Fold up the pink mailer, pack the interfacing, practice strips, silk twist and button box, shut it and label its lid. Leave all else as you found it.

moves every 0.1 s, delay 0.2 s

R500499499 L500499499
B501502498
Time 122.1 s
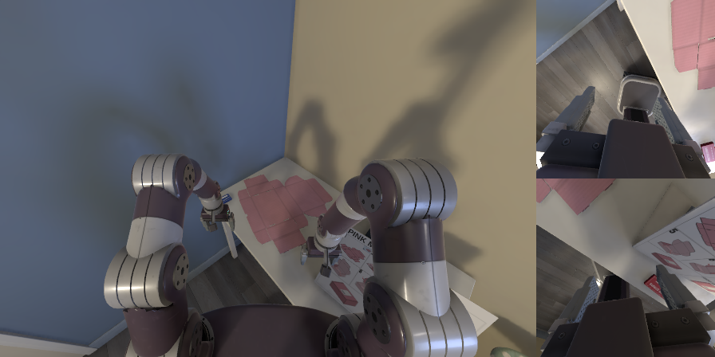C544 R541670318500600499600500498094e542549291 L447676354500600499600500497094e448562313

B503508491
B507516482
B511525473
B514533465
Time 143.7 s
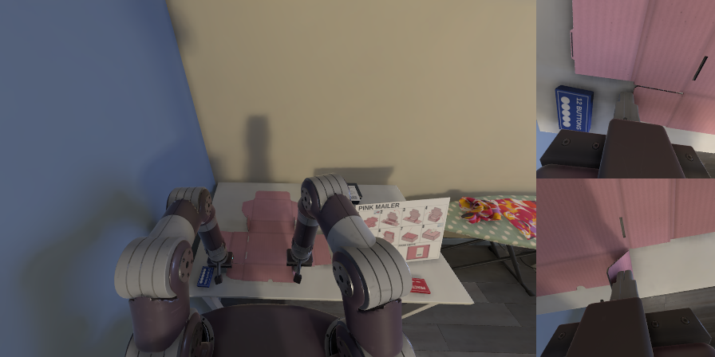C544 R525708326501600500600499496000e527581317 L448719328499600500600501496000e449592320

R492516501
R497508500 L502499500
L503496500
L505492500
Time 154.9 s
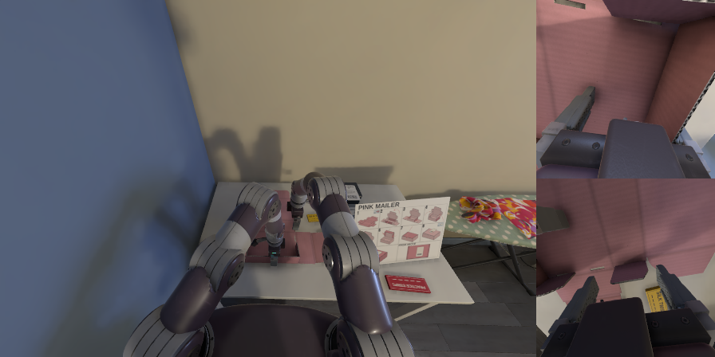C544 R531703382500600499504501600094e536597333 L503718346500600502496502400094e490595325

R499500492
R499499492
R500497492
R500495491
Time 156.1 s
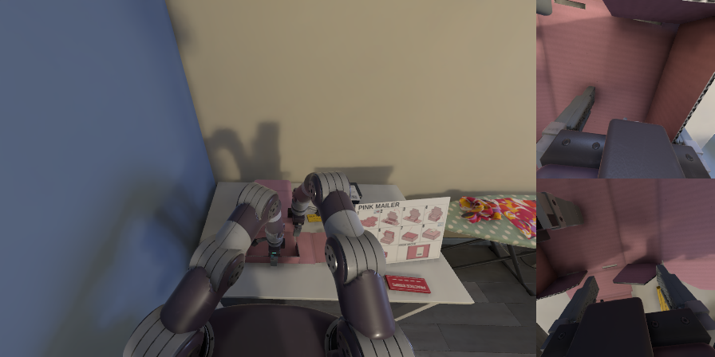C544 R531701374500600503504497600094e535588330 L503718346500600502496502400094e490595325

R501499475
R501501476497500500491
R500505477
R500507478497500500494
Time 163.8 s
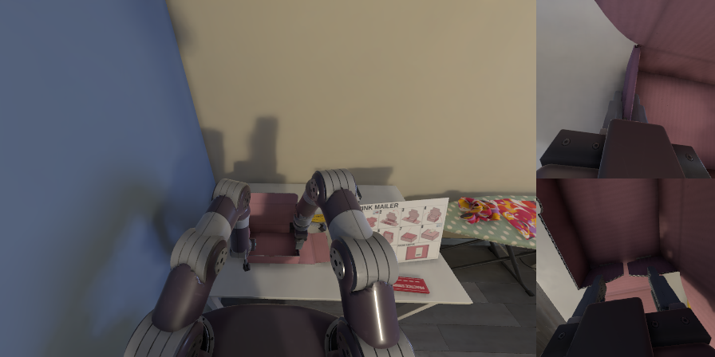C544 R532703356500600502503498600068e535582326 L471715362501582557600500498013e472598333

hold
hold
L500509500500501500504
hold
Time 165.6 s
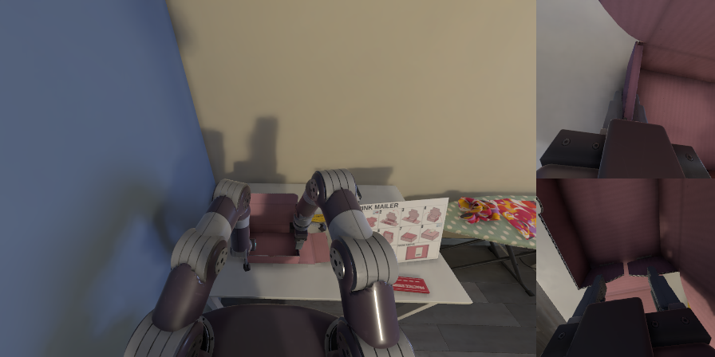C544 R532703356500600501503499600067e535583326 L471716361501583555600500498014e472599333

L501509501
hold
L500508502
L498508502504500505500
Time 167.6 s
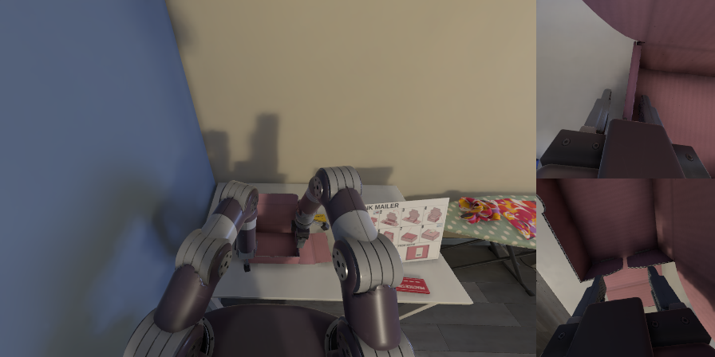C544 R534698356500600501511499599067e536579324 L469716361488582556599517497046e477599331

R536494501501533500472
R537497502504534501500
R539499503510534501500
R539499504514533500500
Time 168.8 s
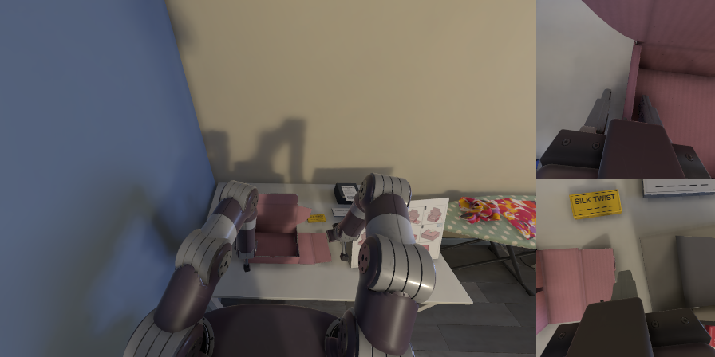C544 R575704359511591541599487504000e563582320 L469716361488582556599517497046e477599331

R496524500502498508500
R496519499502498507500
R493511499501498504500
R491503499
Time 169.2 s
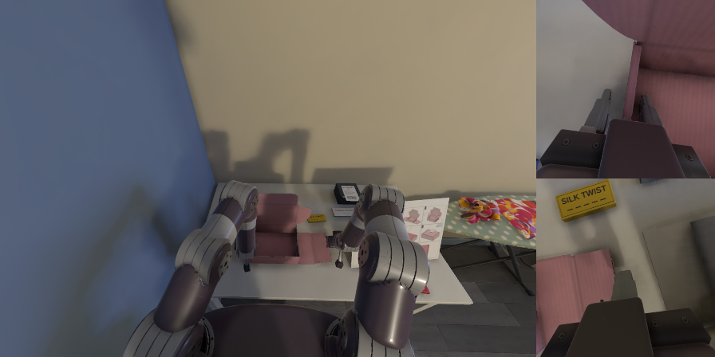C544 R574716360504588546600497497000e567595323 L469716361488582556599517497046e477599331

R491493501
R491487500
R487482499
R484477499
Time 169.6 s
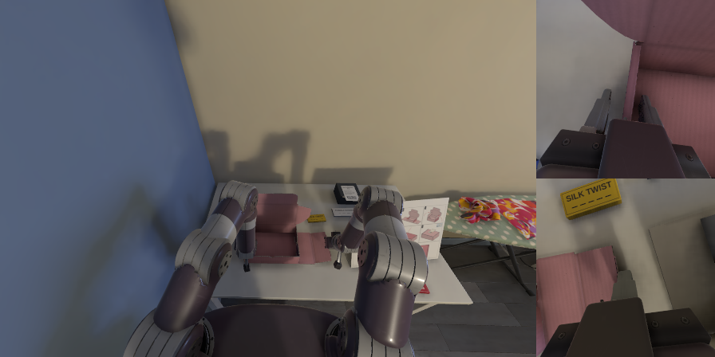C544 R572716360502588547600499498000e567597324 L468716361488582556599517497046e476599331

R481475499
R480474499
R478474499
R476475499
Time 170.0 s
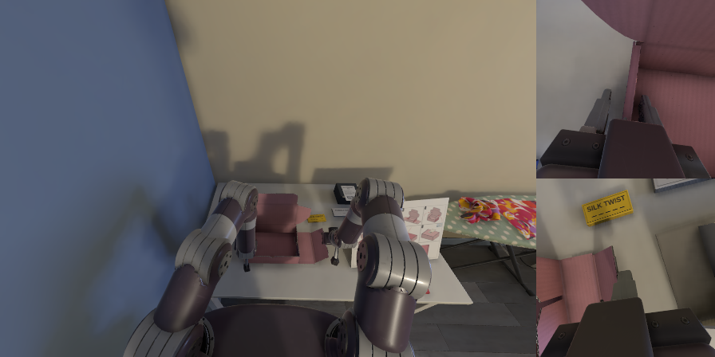C544 R566706360502588547600499498000e562588322 L469716361488582556599517497046e477599331

R474476499
R472479499500500501500
R467486500
R464495500
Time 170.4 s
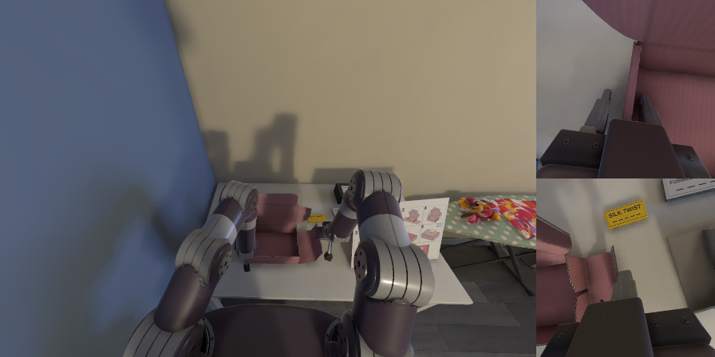C544 R557696360502588547600499498000e554578319 L469716361488582556599517497046e477599331

R466502500500499500500
R470505500500499500525
R473504500
R475503499500499501540
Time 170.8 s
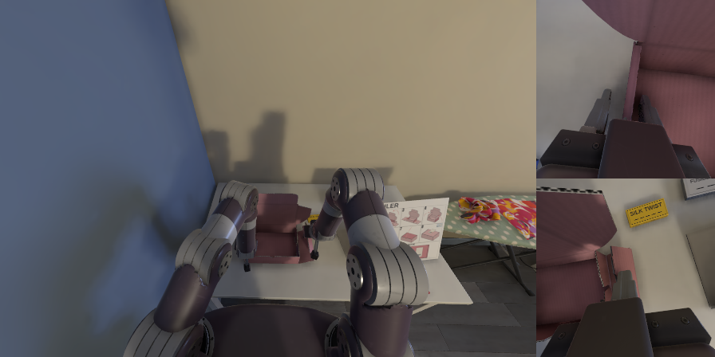C544 R544694360502588547600499498000e544575318 L469716361488582556599517497046e477599331

R475505499500500501524
R475509499500500500524
R481513500
R488516500
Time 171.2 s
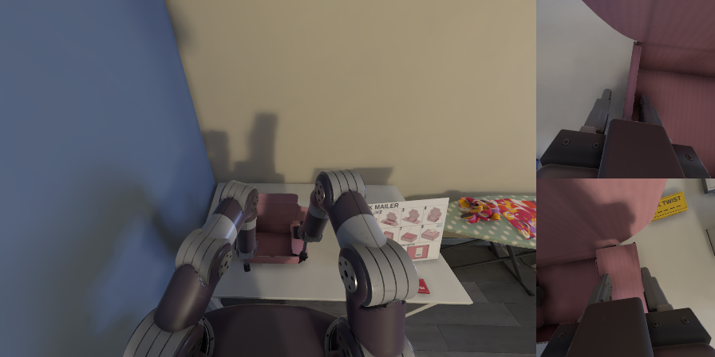C544 R533696360501588547600500497061e535577318 L469716361488582556599517497046e477599331

R494519500
R497521499502499500484
R500521499504499500500
R502519499504500500473
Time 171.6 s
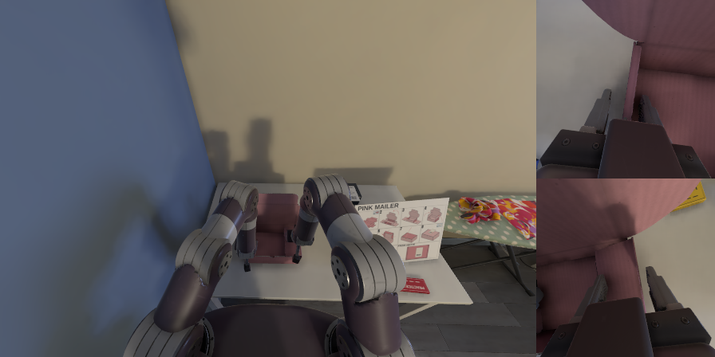C544 R529704361501588548600500498064e530583321 L469716361488582556599517497046e477599331

R505517499504500500500
R506514500505500500485
R507509500505500500500
R506507499504500500484
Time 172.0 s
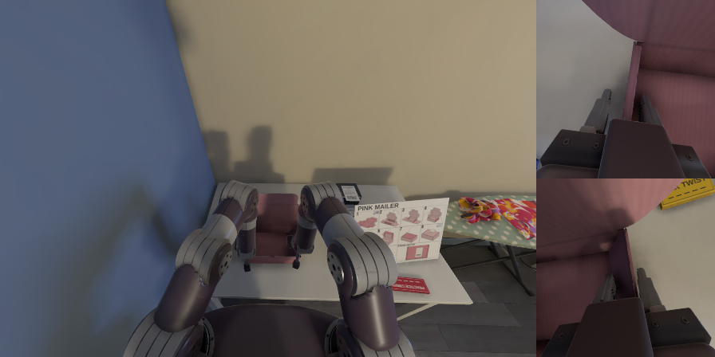C544 R530711361501585553600500498028e530592324 L469716361488582556599517497046e477599331

R505506499
R503507499501500499500
R502509499
R501511499
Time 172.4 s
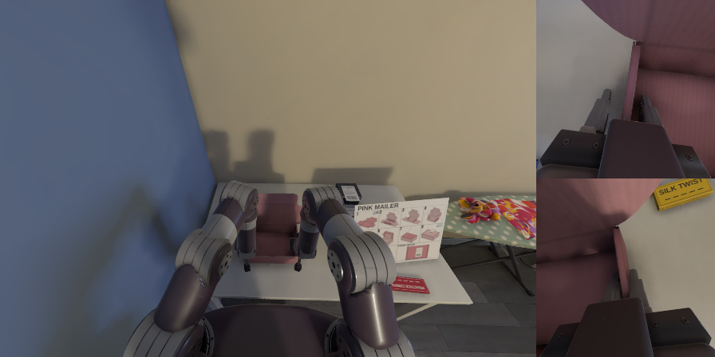C544 R532713361500582557600501498015e531596325 L469716361488582556599517497046e477599331

R501511499
R500510499499500500490
hold
Re497509510
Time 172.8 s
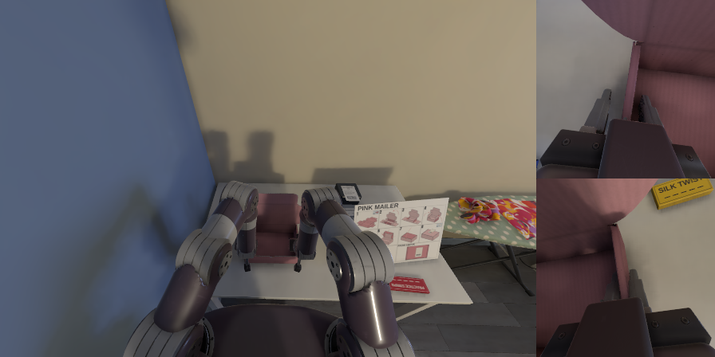C544 R532714361501582558600500498014e531598325 L469716361488582556599517497046e477599331

R500508500500500500504
hold
hold
hold
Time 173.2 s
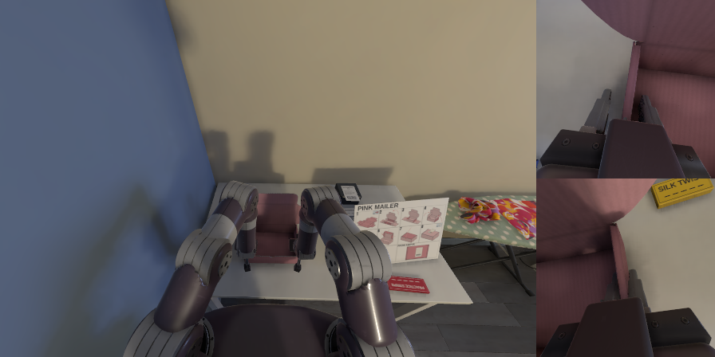C544 R532714361501582557600500498013e531598326 L469716361488582556599517497046e477599331

hold
R499510500
R499511500
R499513500501499500505
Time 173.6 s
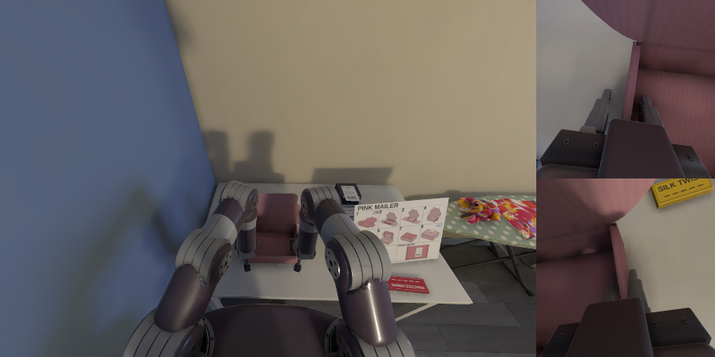C544 R532714361501582557600500497013e531598327 L469716362488582556599517497046e477599331

R499514500
R499514500
R499513500502499500500
hold
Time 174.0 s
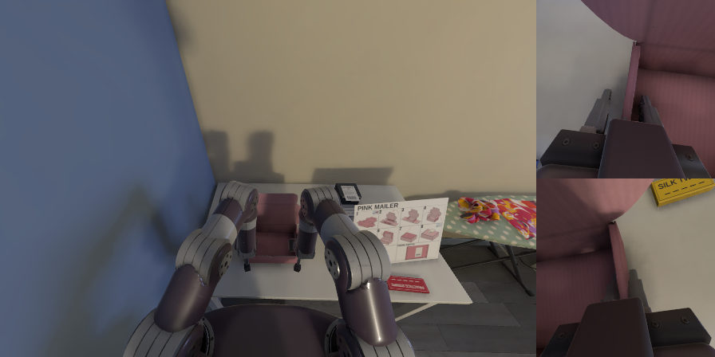C544 R532715361502583556600500497014e531598327 L469716362488582556599517497046e477599332

hold
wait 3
R499510501503499500532
hold
R498509501
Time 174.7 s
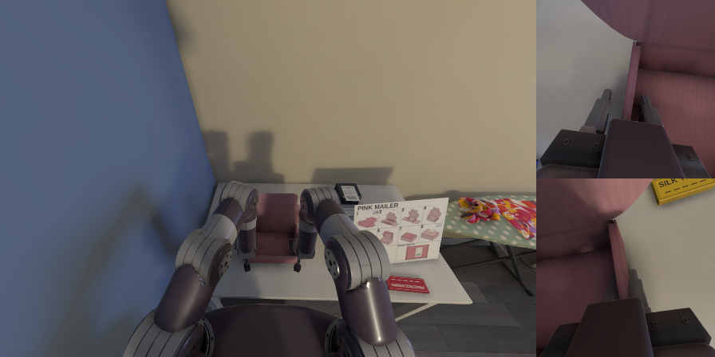C544 R532716361502583556600500497013e530599327 L469716362488582556599517497046e477599332

hold
R499508501504500499500
R502508501503500494500
R504508501503500490500
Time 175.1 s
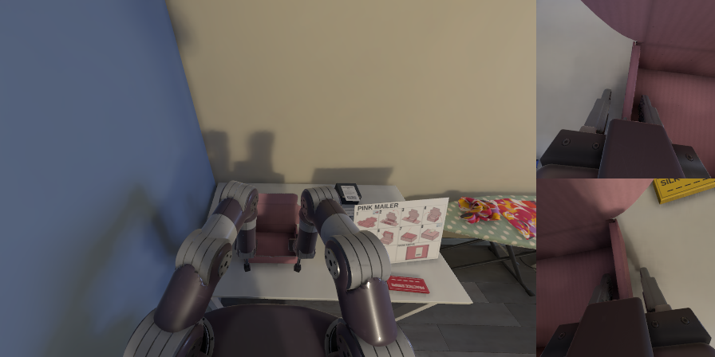C544 R531716361500583555600501498046e531599327 L469716361488582556599517497046e477599331

R506507501504501488500
R506507501504501488500
R504507501504501491500
hold
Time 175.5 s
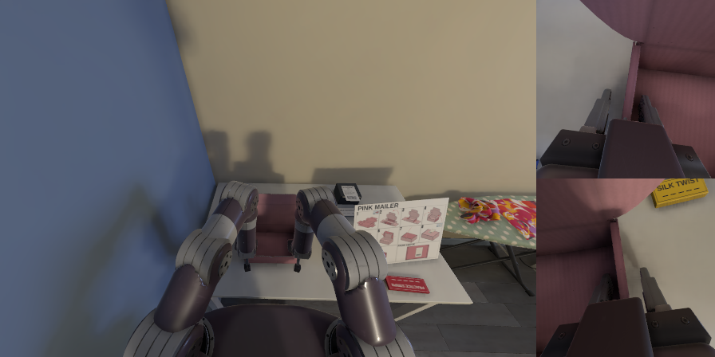C544 R533716361510583555599488499046e528599326 L469716361488582556599517497046e477599331

R501504501
R501502501
hold
hold
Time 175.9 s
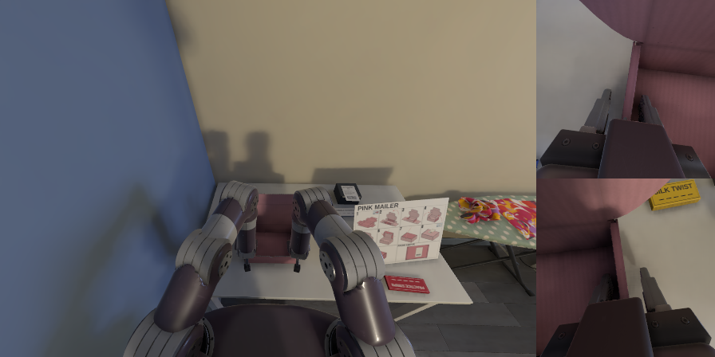C544 R534716361514582555599484499046e525599326 L469716361488582556599517497046e477599331

hold
R498493501503500509519 L502493501502500491519
R496482501502500517500 L504483500502499483500
R496471500500501514500 L504472499499499486500
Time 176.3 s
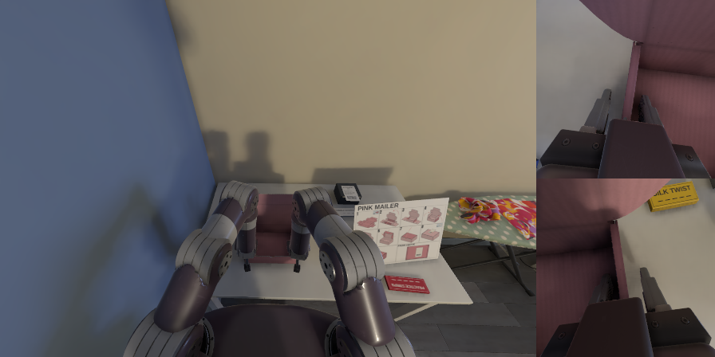C544 R534715360514582556599484499046e525599326 L469716361489582556599516497046e477599331

R498465497496500507500 L502465497495500493500
R499463496492499505500 L501462496492502494500
R502464495488498506529 L498463494488503492529
R510473489484499503500 L488473488484502496500
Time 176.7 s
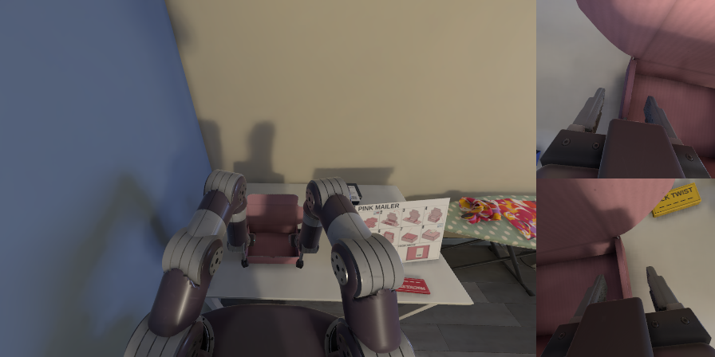C544 R532703359500585553600501498065e532587322 L471704360502585552600499498065e470587329

R519482482481500498500 L479482483481500502500
R523487479480500497500 L476487479480500505500
R524488479480500497500 L476488479480500505500
R524489479480500497500 L477489480480500505500
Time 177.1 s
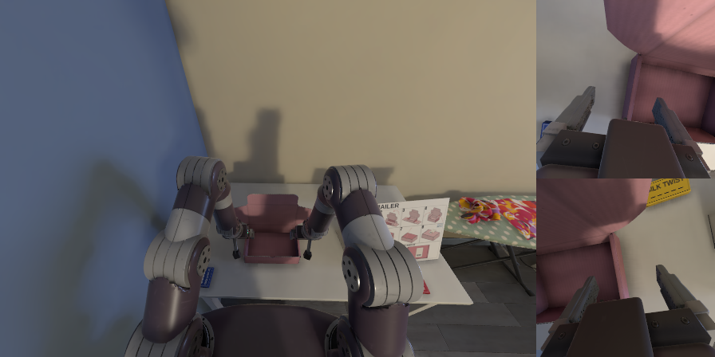C544 R537693354497595532600503499094e539573317 L465694355506595532600495497094e461572323

R521489480479500499500 L478489480479500503500
R514491486484500500500e510495507 L485490486484500502500e491497498
L494495493
hold
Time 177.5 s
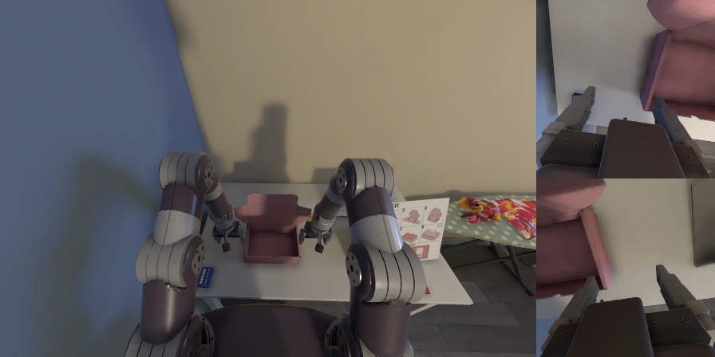C544 R546689346499600504600501498094e545567316 L456690347501600504600499498094e455566321

hold
R511502498499500500483 L493492482
R522505498 L486484465499500500500
R530508498 L482478453
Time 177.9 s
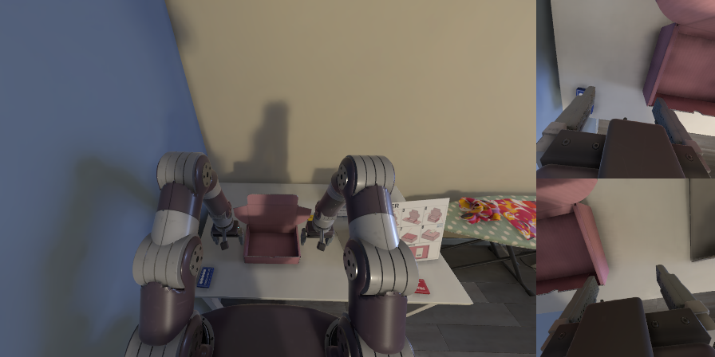C544 R547689345500600501600500499094e545567317 L455689345500600501600500498094e454566320

R533508498 L480476448
R532508498 L480477448
R527507498e512505503 L482480453e487479462
R516504499e509504503 L488487470e493488472
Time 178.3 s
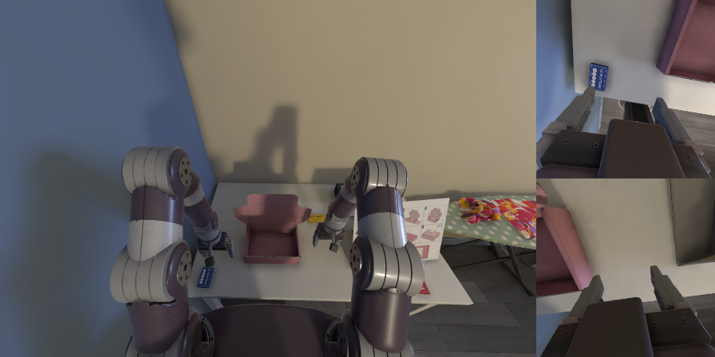C544 R560692345499600500600501498077e554570319 L447680326500600501600500498094e449556310

R506501499500500499500 L495495488
hold
hold
hold
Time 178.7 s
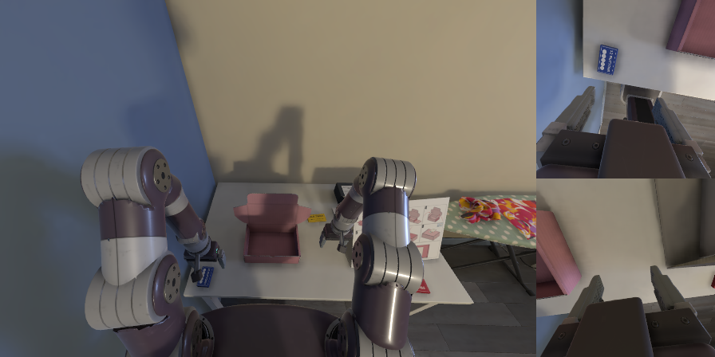C544 R565693345500600500600500499077e559571320 L444675317500600500600500498094e445549299

hold
L499499497
R499499498
hold
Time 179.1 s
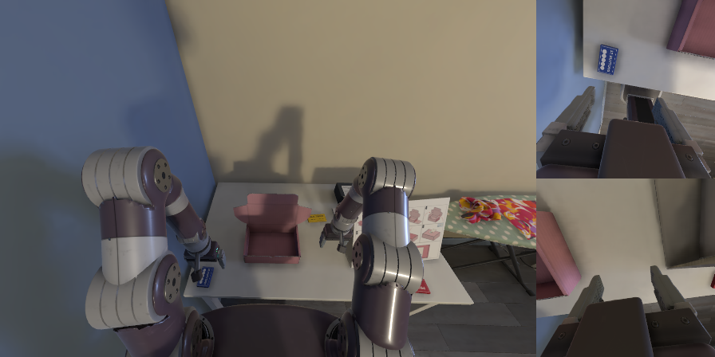C544 R565693344500600500600500499077e559571320 L444675316500600500600500498094e445549299

hold
hold
B504500500
B515500500
B530500501
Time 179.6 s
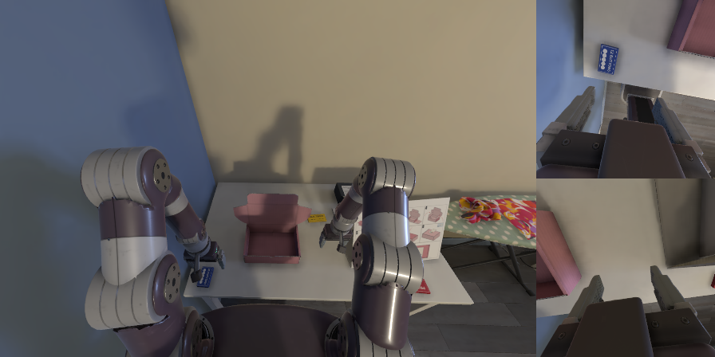C544 R565693344500600500600500499077e559570320 L443675316500600500600500498094e445549299

B543501501
B549501501
B549500501
B541500501
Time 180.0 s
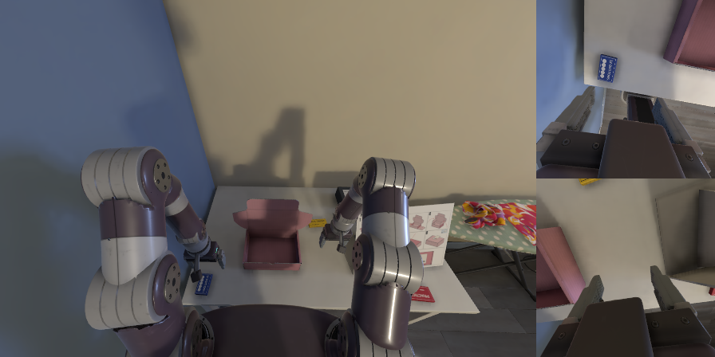C543 R565693345500600500600500498077e559571322 L443674317500600500600500498094e445549302

B527500501
B512500500
L499498494
hold
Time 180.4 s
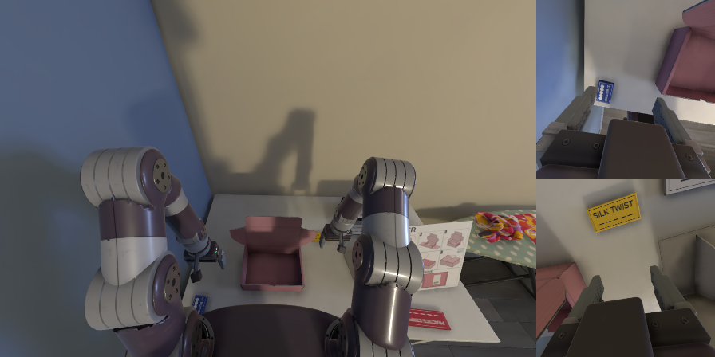C544 R565694343500600499600500499077e558570317 L443675315500600499600500498094e445549296

hold
hold
hold
hold
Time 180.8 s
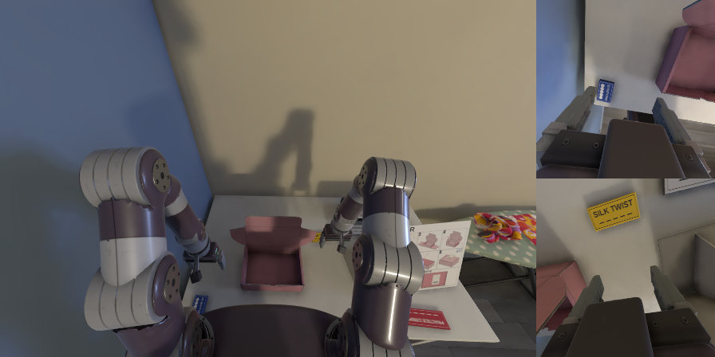C544 R565693345500600500600500498077e559570321 L443675316500600500600500498094e445549300

hold
hold
hold
R500500503
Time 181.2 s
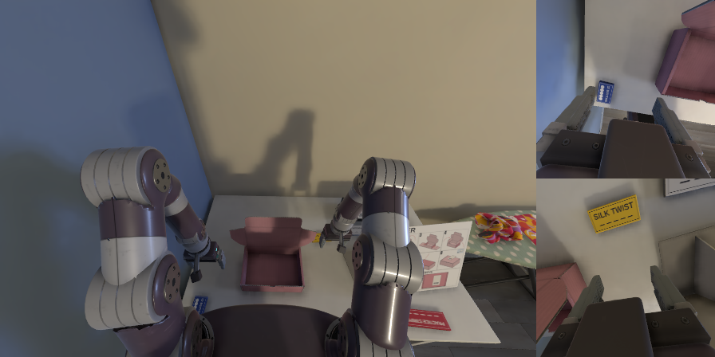C544 R565693344500600500600500499077e559570319 L443675316500600500600500498094e445549299

R501502517
R502504533500499500500
R502505540500490500500
R502504539501479500500
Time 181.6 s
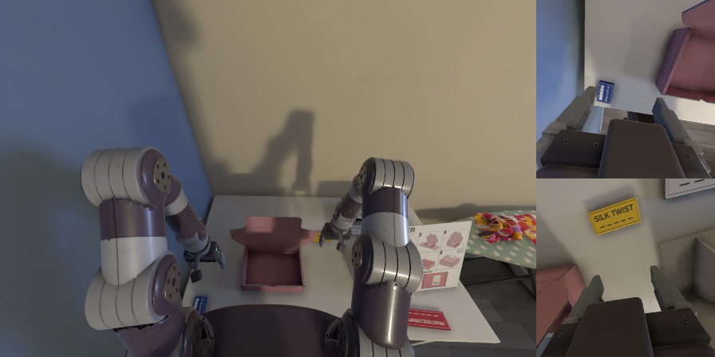C544 R566694347500600500600500498077e559572321 L443675316500600500600500498094e445549299

R504503534501471500500
R506503528501467500500
R509503524501465500500
R513502521501464500500
